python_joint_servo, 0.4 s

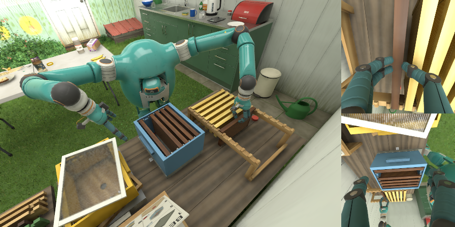R joints 108 88 -68 102 -54 89 29, 451 -249 1060, -9 36 -93, -97 -22 1, 126, tips 0 -75 146, 12 74 146, -12 74 146. L joints 117 87 -115 101 -78 60 -133, 496 381 860, 6 0 -100, -97 -24 -6, 15, tips 0 15 143, 12 -17 146, -12 -17 146. Torso joints 427. Base. Camera 933 -159 1528, -68 21 -70, 37 93 -8
right.servo_j([1.881, 1.537, -1.190, 1.778, -0.942, 1.557, 0.513])
right.gripper.move(0.126)
right.move_thumb(0.000, -0.075, 0.146)
right.move_index(0.012, 0.074, 0.146)
right.move_middle(-0.012, 0.074, 0.146)
left.servo_j([2.050, 1.511, -2.002, 1.766, -1.368, 1.055, -2.328])
left.gripper.move(0.015)
left.move_thumb(0.000, 0.015, 0.143)
left.move_index(0.012, -0.017, 0.146)
left.move_middle(-0.012, -0.017, 0.146)
torso.move(0.427)
base.move(0.000, 0.000, 0.000)

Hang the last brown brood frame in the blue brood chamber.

right.servo_j([1.881, 1.538, -1.190, 1.778, -0.942, 1.557, 0.512])
right.move_index(0.012, 0.074, 0.147)
left.servo_j([2.090, 1.527, -2.005, 1.771, -1.351, 1.091, -2.337])
left.gripper.move(0.000)
left.move_thumb(0.000, -0.012, 0.128)
left.move_index(0.012, 0.007, 0.135)
left.move_middle(-0.012, 0.007, 0.136)
